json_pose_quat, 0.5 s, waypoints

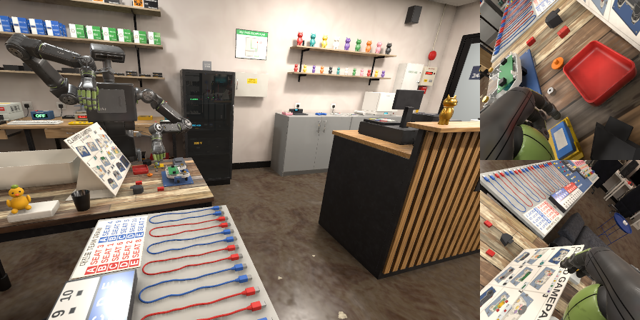R 424 -44 1106, 0 0 -100, 100 0 0, 96, tips 15 -12 123, 21 106 124, 4 106 125, -13 107 122, -28 104 102. L 365 222 755, 1 1 -100, -100 5 0, 41, tips 15 -9 124, 15 -87 126, 6 -43 69, -10 -41 60, -22 -39 55. Base. Camera 1747 138 1244, -86 40 -32, 41 91 4
{"right": {"position": [0.424, -0.044, 1.106], "rotation": [0.000, 0.707, 0.707, -0.001], "gripper": 0.096, "thumb": [0.015, -0.012, 0.123], "index": [0.021, 0.106, 0.124], "middle": [0.004, 0.106, 0.125], "ring": [-0.013, 0.107, 0.122], "little": [-0.028, 0.104, 0.102]}, "left": {"position": [0.365, 0.222, 0.755], "rotation": [0.006, -0.691, 0.723, 0.002], "gripper": 0.041, "thumb": [0.015, -0.009, 0.124], "index": [0.015, -0.087, 0.126], "middle": [0.006, -0.043, 0.069], "ring": [-0.010, -0.041, 0.060], "little": [-0.022, -0.039, 0.055]}, "base": [0.000, 0.000, 0.000]}

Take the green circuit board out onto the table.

{"left": {"position": [0.364, 0.222, 0.771], "rotation": [0.000, -0.690, 0.724, 0.006], "gripper": 0.013, "thumb": [0.016, -0.032, 0.121], "index": [0.016, -0.066, 0.124], "middle": [0.006, -0.044, 0.072], "ring": [-0.010, -0.041, 0.061], "little": [-0.020, -0.039, 0.055]}}
